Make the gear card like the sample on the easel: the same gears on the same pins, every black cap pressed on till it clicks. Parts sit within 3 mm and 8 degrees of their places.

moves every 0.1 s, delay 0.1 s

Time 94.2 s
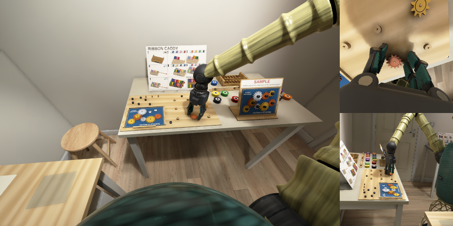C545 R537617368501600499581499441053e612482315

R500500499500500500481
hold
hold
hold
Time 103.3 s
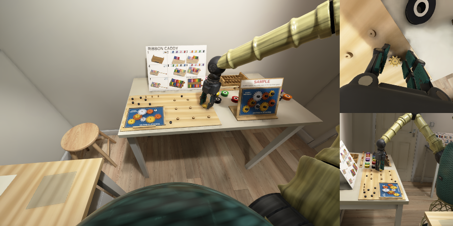C545 R558616391500600499566499424043e621490316

R500500500500500500480
hold
R499499500
hold
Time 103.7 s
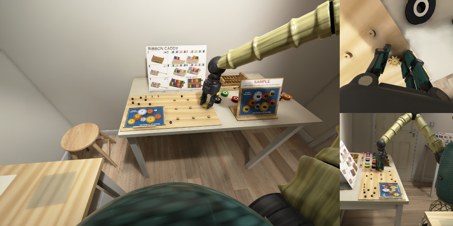C545 R558617391500600499565499424033e622490316

hold
hold
R499492500
R497485500
R486486498
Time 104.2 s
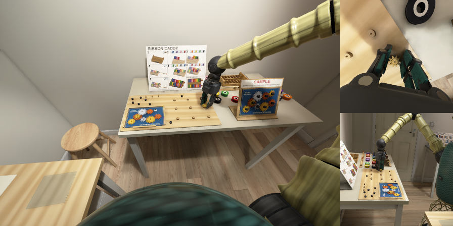C545 R558615390500600499566499424032e621490315

R474492497500501500500e484492505
R461497496e475492512
R453499495500501500500e468491516
R450500494500502500500e464491516
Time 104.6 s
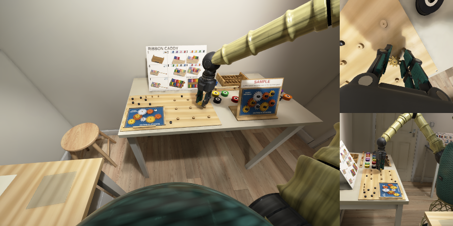C545 R547611389500600499565499424032e614486317

R449500494e463492515
R449500494500501501500e463493514
R450499494500502501500e463494513
R450500494e463496513
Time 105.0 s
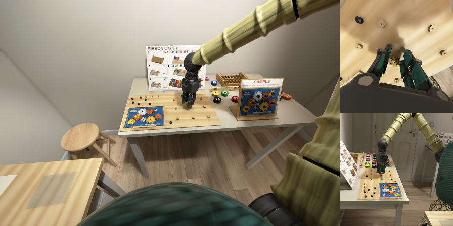C545 R525611387501600499563499422032e597482324

R449500494500501501500e462497512
R450500494500501501500e462498511
R451500494500502501500e462499510
R455499495e465499508
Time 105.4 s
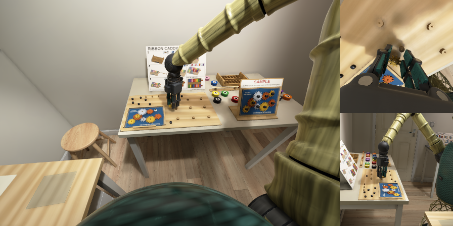C545 R503611384501600499561499421032e579480329

R461500496e470501507
R470501497500501501500e477502505
R478502498e483502504
R486503498
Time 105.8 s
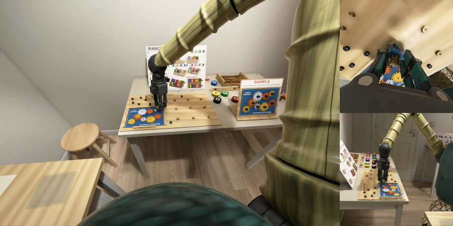C545 R485612382500600499560499420032e564480332

R492503499
hold
hold
R500500500
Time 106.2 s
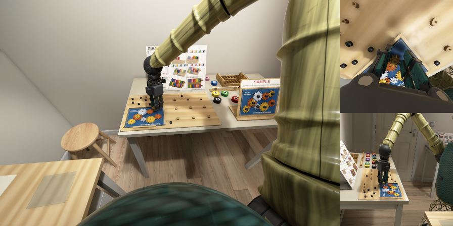C545 R482613382500600499560499420032e562481333

hold
hold
hold
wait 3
R501502500
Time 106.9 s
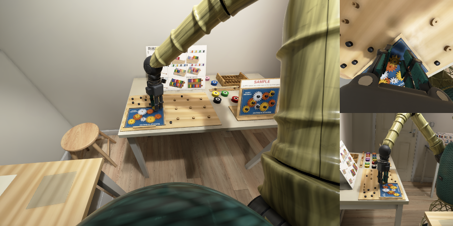C545 R482613382500600499560499420032e562481333

R501505500
R501507500
R500506500
hold
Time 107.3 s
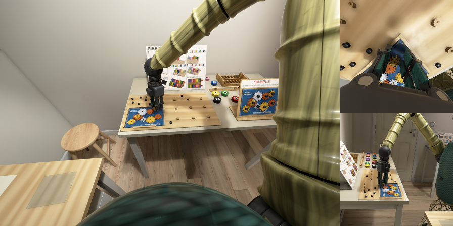C545 R483615382500600499560499420032e561481334

hold
hold
R500503500
R500505500
hold
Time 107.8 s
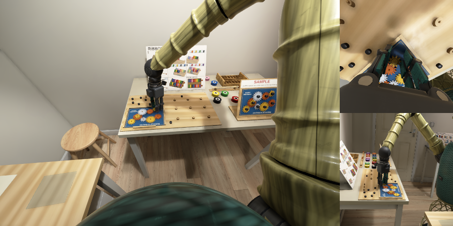C545 R482616382500600499560499420032e561482334

R500501499500500499510
R500500499500500499506
hold
hold
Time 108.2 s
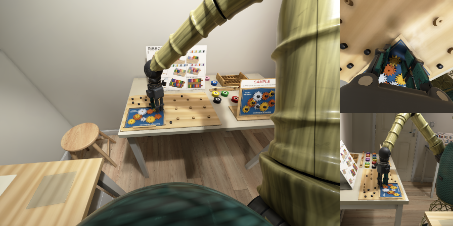C545 R482617382501600499560499420038e560482334

hold
hold
R500491500
R498483501500499500485e508497496
R489485504500493501500
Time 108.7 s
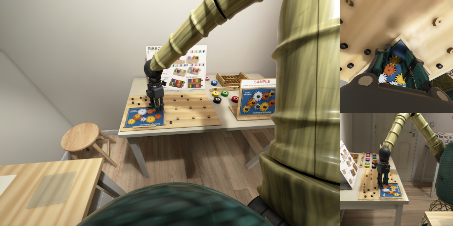C545 R483616382501600499560499420038e560481334

R479493508500486500500
R468499513500478500500
R461500515500473500500e485523524
R459500516500471501500e484526525
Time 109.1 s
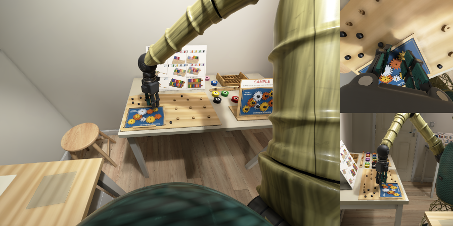C545 R474611386501600499575499434029e559485338

R459500516500471501500e482526522
R459500515500471501500e480526521
R460500515501472501500e478525519
R465500514501475501500e480523516
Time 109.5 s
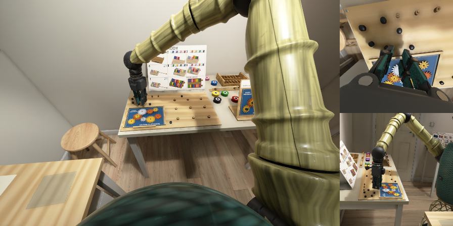C545 R456611393501600499596499473023e550496348

R470501511501479501500e482520512
R478501508500485501500e486515509
R486501505500490500500e491510506
R493501503
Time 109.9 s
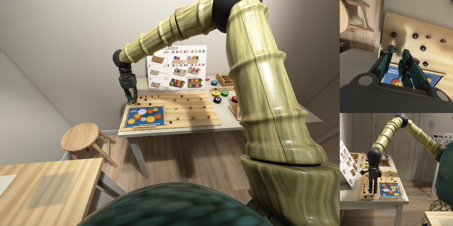C545 R443611398501600499600500504023e542505353

hold
hold
hold
hold
hold
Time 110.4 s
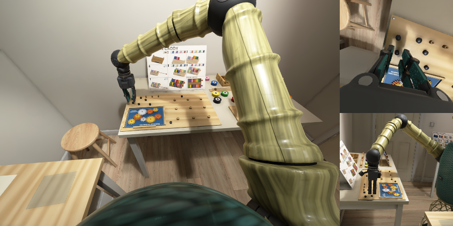C545 R441612398501600499600499508023e541507354

R500508500
R500515500501499500500
R500516500
R500511499500500499500
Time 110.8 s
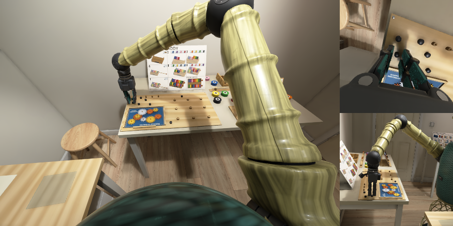C545 R441616398501600500600499509023e540508355

R500506499
hold
hold
R500499500500500500477
hold
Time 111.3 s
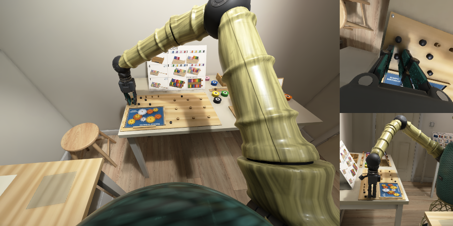C545 R441618398501600500600499509023e539509355

hold
hold
hold
hold
hold
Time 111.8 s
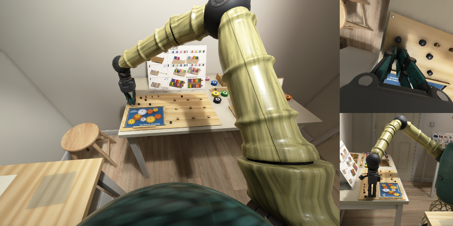C545 R441618398502600499600499509009e539509355

hold
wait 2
R500489499
R501480497e507492496
R502480487e510489494
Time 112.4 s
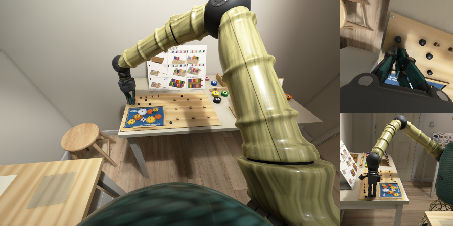C545 R441617398501600499600499509008e539508354

R505488476
R506493464
R507497455e510480486
R508499452e510481487
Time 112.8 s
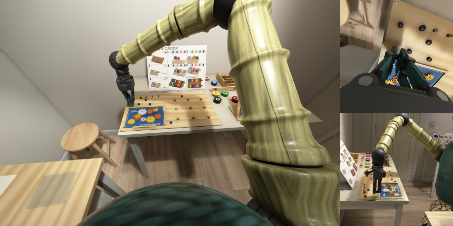C545 R443610386501600500600499509008e544498349

R509500452e509482487
R508500456e506484487
R506501462e504487489
R505503472
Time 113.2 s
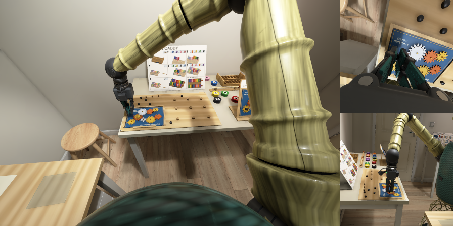C545 R447610366501600500600499509008e546491343

R504506480
R502506486
R501504492
R500502497
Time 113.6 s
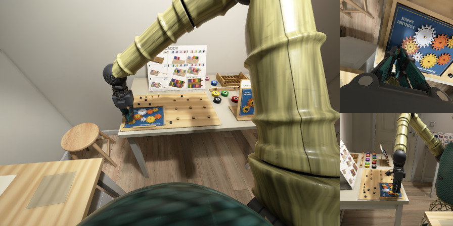C545 R448612358501600500600499509008e546489341

hold
hold
hold
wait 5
R500502499
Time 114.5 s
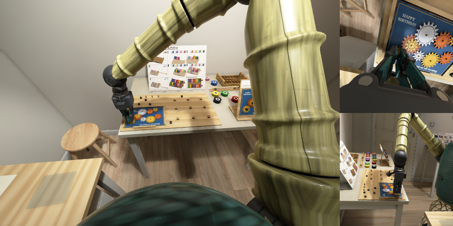C545 R448613357501600500600499509008e546489341

R501505499
R501506500
R500505500
R499504500
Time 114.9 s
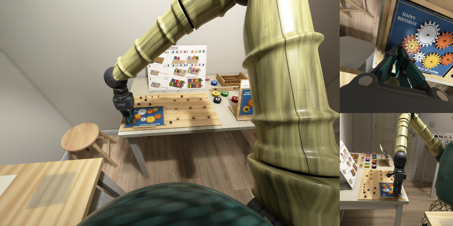C545 R449615357501600499600499509008e545489341

R500503500
R500502500
hold
hold
R500500500500500500512
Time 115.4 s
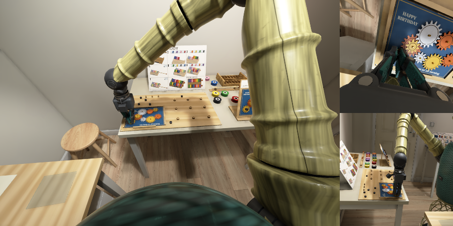C545 R448616357502600500600499509008e544490342

hold
hold
hold
R499497499
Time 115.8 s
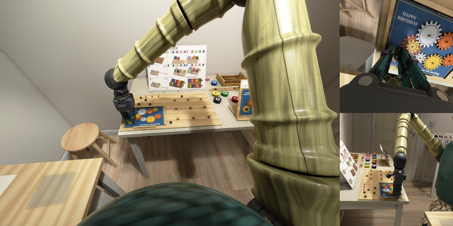C545 R449616357501600499600499509020e544490342

R500493499e505499500
R500493500
hold
R500499500
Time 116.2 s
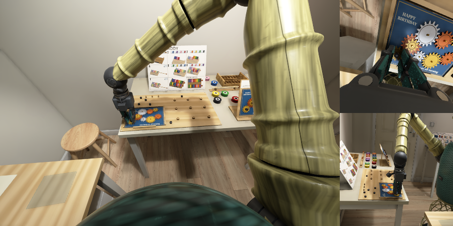C545 R448614357501600500600499509020e546490342

R500499500500500500480
hold
hold
hold
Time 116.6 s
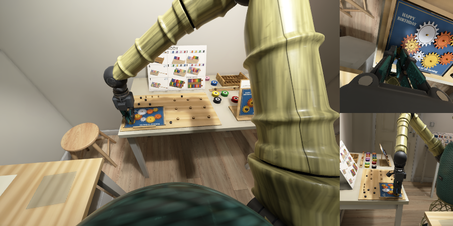C545 R449614357501600500600499509000e546489342

hold
R500504500
R499508500
R499509499
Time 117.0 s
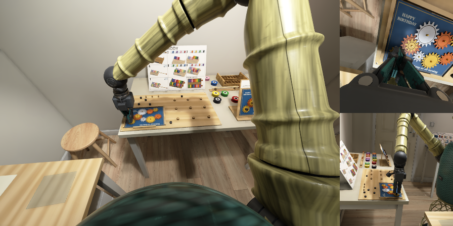C545 R449615357501600500600499509000e546490342

R500511499
R500515499
R500517499
hold
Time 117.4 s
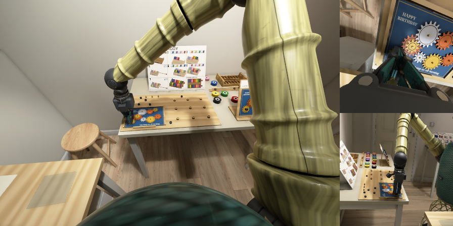C545 R448616358501600500600499509000e544490342

hold
R500506500e502505504
R500497500e505501501
R500493499e504498499
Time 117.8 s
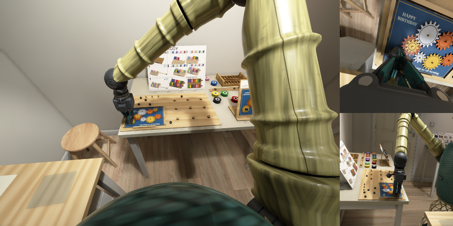C545 R448616358501600500600499509000e545490342

R499491501500500500523e503497498
R497492513e502502502
R495494527e501508508
R492497539500500500500e498514513
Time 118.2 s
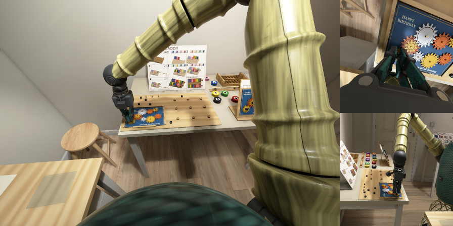C545 R448612360501600500600499509021e546490342

R490499546e495518515
R490501550e493521516
R490501551e491521515
R489500550e489521514
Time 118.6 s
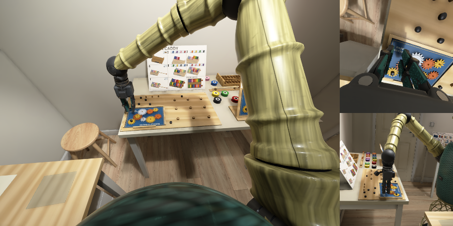C545 R444612382501600499600499509023e543500350

R489500549e488521513
R491500544e488519511
R493501537e489517509
R494501526e491513507
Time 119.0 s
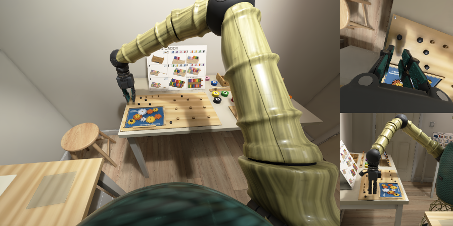C545 R440612400502600499600499509023e539507354

R495502517
R497501508
hold
R500499500
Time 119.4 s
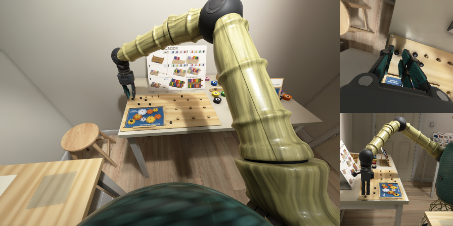C545 R438612408502600499600499509023e536512357

hold
hold
R500507500
R500514500
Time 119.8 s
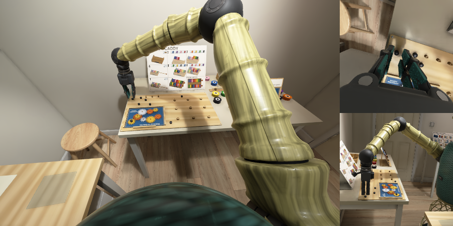C545 R438612408501600499600499509023e536512357

R500515500
R500510500
R500505499
hold
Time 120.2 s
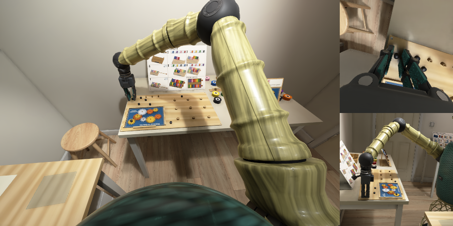C545 R438618409501600499600499509023e535514358

hold
R500500500500500500477
hold
hold
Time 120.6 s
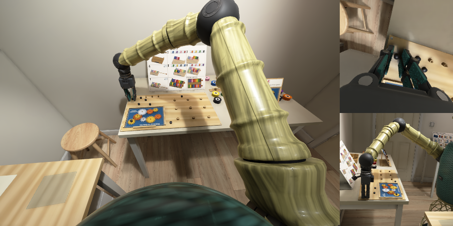C545 R438618409501600500600499509023e535514358

hold
hold
hold
R500489500e504498499
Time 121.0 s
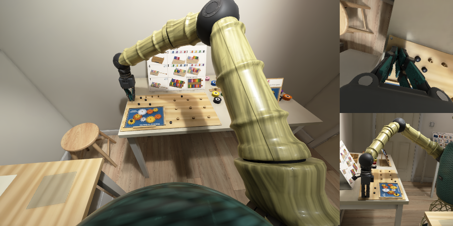C545 R438618409501600500600499509008e535514358

R501480498
R505480487
R510486474
R515493462e520478489
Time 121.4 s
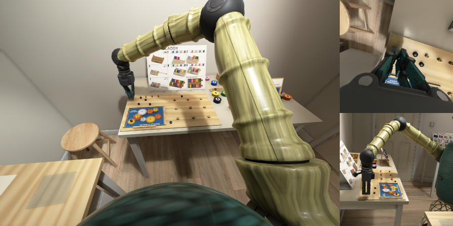C545 R439612406501600500600499509008e537510356

R518498454e523478488
R520500451e522477486
R520499451e520478485
R518499455e517481486
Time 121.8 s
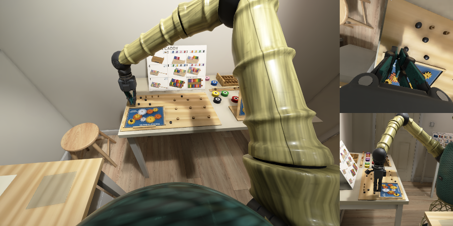C545 R446610388501600500600499509008e546500350

R515501461e513485488
R512502470e510489491
R509503478e507493494
R506504486
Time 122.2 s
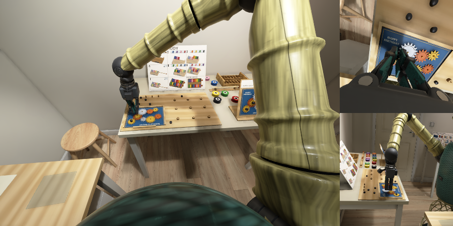C545 R453610371501600500600499509008e553492344

R503504492
hold
hold
hold
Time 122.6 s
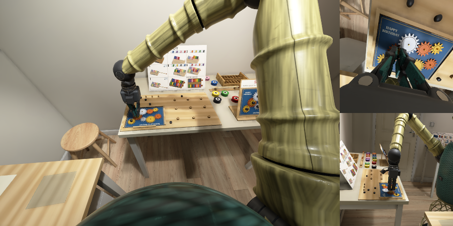C545 R455612366501600500600499509008e553491343

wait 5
R500503500
R500506500
R500506499
R500505499
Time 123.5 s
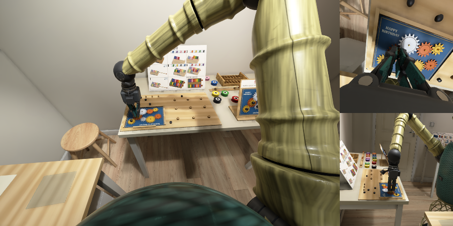C545 R455613367501600500600499509008e553491344

R500504500
R500504500
hold
R500501499
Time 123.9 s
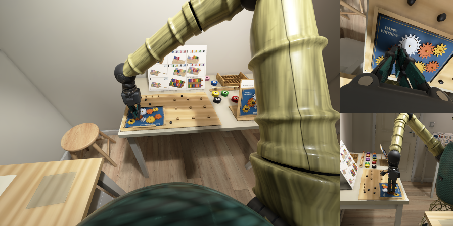C545 R455615367501600500600499509008e552492344

hold
hold
R500501500500500500512
hold
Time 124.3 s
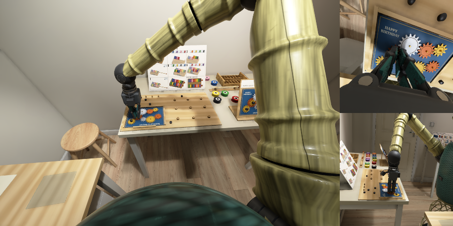C545 R455615367501600500600499509008e552492344

hold
hold
R499497499
R499493499
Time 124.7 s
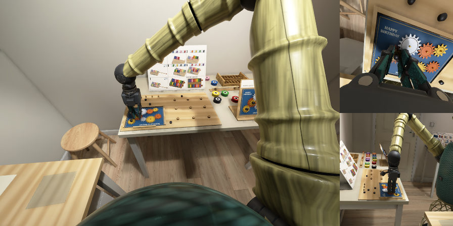C545 R455615366501600500600499509020e552492344

R500492500
R500495500
R500498500
hold
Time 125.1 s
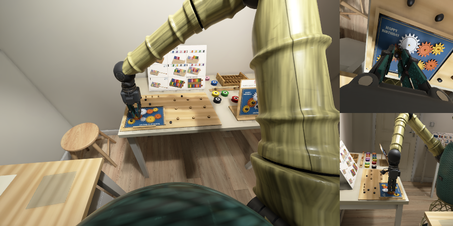C545 R455613366501600500600499509020e553491343

R500500500500500500480
hold
hold
hold
R500501500
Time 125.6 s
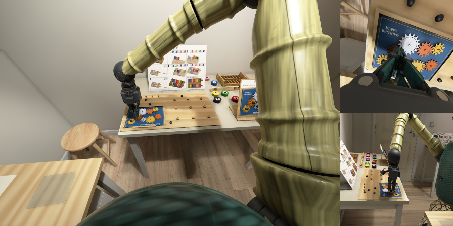C545 R455613366501600500600499509000e553491343

R500505500e500504504
R500508500
R500510500
R500513499
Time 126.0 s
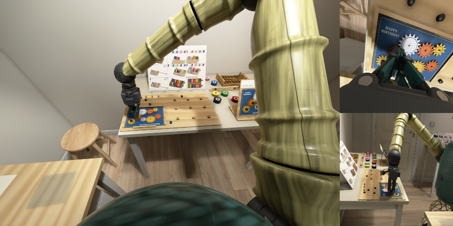C545 R455614367501600500600499509000e553492344

R500516499
R500517499
hold
hold
